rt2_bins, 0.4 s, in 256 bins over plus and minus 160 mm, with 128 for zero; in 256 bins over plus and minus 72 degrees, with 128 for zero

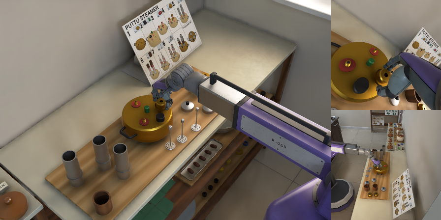R 737 204 128, -1 -1 -100, 99 15 -2, 53, tips 15 14 122, 23 81 123, 6 82 123, -9 32 78, -18 32 70. Base. Camera -201 689 1148, 62 -33 -71, -48 -88 -1

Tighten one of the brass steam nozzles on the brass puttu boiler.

0 128 127 128 128 127 211 108 128 128 128 128 128 128 128 128 128 128 128 128 128 128 128 128 128 128
